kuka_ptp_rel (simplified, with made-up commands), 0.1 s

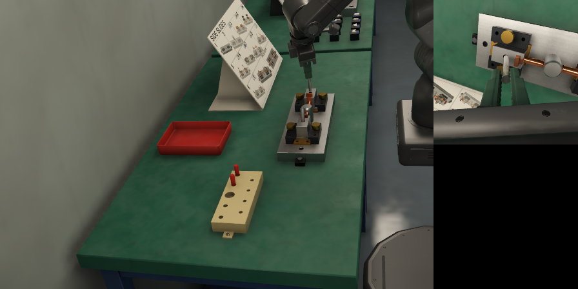R joints -14 20 109 -21 58 13, 426 -38 161, -1 -31 -95, -24 92 -30, 12. Torso joints 472. Base. Camera 226 1449 830, 29 -81 -51, -96 -24 -15

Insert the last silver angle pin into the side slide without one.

PTP_REL {A1 -0.05, A2 0.18, A3 0.25, A4 -0.38, A5 -0.53, A6 0.20}
GRIP(0.0)
